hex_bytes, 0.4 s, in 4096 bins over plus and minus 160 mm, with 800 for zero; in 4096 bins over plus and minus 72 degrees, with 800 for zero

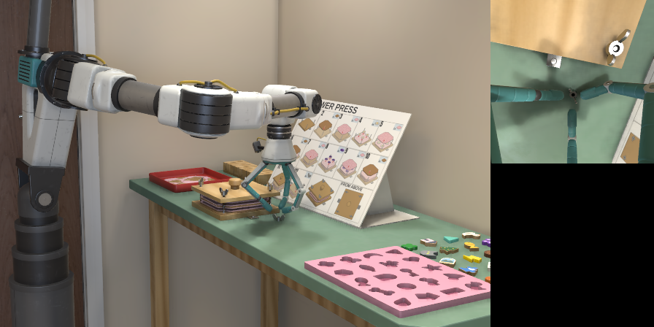R 83 513 1910, 0 100 0, 98 0 18, 30, tips 0 -22 167, 19 11 168, -19 10 168. Base. Camera 518, 0 19 98, 100 0 0

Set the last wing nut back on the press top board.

80680487E8028008A5D3B800800800800800800800800800800800800
